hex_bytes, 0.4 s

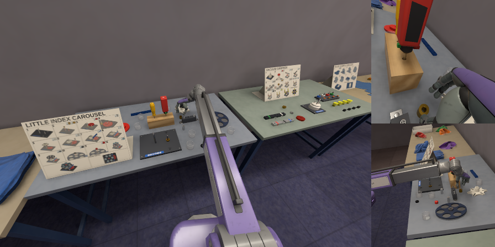R -37 587 783, -13 97 -22, -85 0 52, 43, tips 15 19 122, 23 78 123, 6 75 123, -8 32 78, -18 32 70. Base. Camera 644, 0 67 74, 100 0 0

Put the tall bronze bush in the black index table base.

7F280482A8008008009EB8068507F68007B87FA7FF7D27F98007FA7EA80F7F37EB800800800
